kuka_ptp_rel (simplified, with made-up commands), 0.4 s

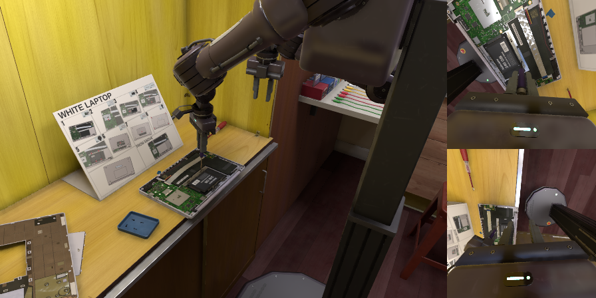R joints -21 5 -12 132 -1 -110 94, 322 -172 1047, 1 -1 -100, -99 -16 0, 32. L joints 50 1 -80 50 -68 -35 6, 456 -23 876, 0 0 -100, 85 -53 0, 15. Torso joints 937. Base. Camera -99 800 1501, 42 -73 -54, -85 -52 5

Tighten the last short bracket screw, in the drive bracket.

L: PTP_REL {A1 5.56, A2 -0.68, A3 -11.52, A4 0.82, A5 1.51, A6 9.70, A7 -36.87}
L: GRIP(0.0)
